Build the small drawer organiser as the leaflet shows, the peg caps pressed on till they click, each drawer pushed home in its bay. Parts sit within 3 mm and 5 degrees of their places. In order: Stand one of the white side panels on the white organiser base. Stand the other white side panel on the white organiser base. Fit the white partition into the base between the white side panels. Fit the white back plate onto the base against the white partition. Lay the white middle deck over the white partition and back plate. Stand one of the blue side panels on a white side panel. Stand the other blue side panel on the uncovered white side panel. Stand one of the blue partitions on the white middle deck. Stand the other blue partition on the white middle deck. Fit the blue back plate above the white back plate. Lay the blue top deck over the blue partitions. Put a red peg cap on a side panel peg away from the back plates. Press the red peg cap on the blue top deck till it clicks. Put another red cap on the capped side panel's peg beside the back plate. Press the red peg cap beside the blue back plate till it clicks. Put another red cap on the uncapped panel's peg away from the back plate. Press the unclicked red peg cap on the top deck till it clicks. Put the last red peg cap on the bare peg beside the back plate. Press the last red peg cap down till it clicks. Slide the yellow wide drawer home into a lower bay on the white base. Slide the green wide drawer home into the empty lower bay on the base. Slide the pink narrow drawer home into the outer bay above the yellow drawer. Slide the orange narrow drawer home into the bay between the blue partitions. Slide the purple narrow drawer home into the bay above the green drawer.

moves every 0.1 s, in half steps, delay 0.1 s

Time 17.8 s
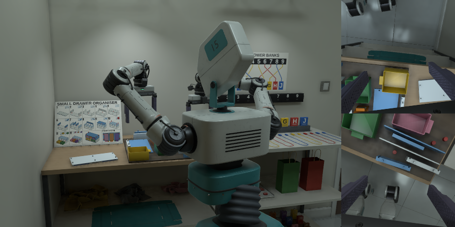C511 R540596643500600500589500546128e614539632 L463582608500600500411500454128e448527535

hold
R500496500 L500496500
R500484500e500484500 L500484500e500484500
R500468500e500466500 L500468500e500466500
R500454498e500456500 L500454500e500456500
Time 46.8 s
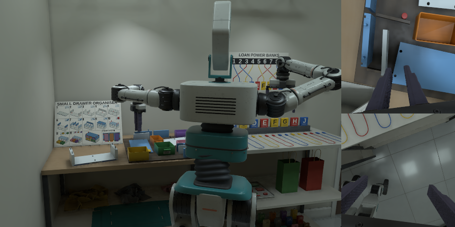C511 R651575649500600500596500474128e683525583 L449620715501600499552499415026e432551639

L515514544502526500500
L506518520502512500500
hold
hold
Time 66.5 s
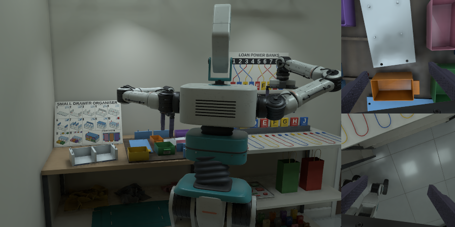C511 R651575649500600500596500474128e682527583 L500621703498600508539508408128e444554653

L590510548e577504560
L578518544504502501500e571504548
L551528528
L524532511
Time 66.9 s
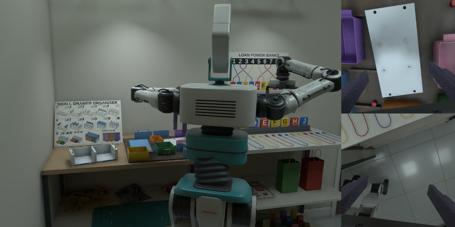C511 R651575649500600500596500474128e682527583 L519624712497600509537510408128e459555664

L505522503
hold
hold
hold
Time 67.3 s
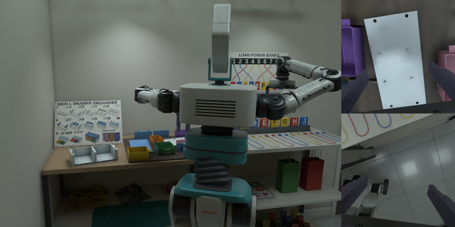C511 R651575649500600500596500474128e682527583 L520628713497599510537510408128e460556664

L500516502
L499532504498500500500
L499540504
L499540504
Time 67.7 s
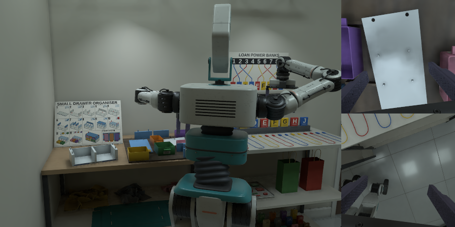C511 R651575649500600500596500474128e682527583 L520633714498600509537509408128e461558664

L498530502
L500518502500500498460
L500508500500500498460
L498502500500500500460
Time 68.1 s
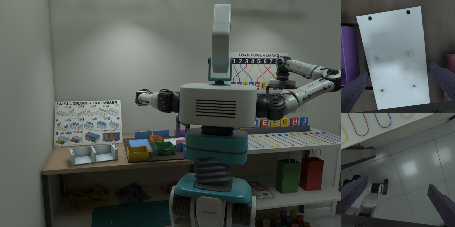C511 R651575649500600500596500474128e682527583 L520638714498600509537509408128e461560664

hold
L500500500500500500460
L500500500500500500490
L500496500500500500490
L500484500500500500490
L498464500500498500500
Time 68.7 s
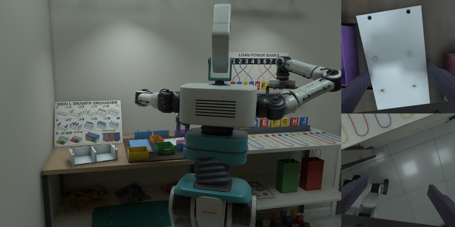C511 R651575649500600500596500474128e682527583 L520637714498600509537509408119e461560664

L489440494500492500500
L478422487500484500500
L455422474500468500500
L432436463498454500500
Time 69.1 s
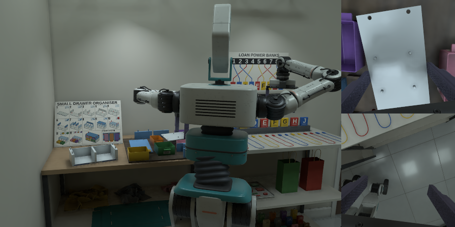C511 R651575649500600500596500474128e682527583 L516624712498600509546509412119e455554661

L420454454496444499500
L413468450496438499500
L411480448496436499500
L409488447498436500500
